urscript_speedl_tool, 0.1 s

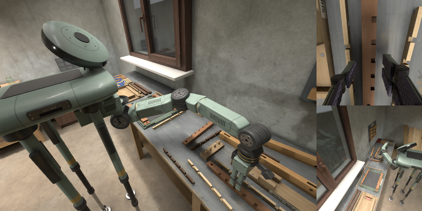R 266 603 341, 0 100 1, -84 0 -55, 46. Base. Camera 672, -6 52 85, 99 12 0

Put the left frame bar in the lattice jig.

speedl(in_tool([0.000, 0.001, 0.010, 0.00, 0.00, 0.00]), a=5)
rq_move(158)
set_base([0.000, 0.000, 0.00])
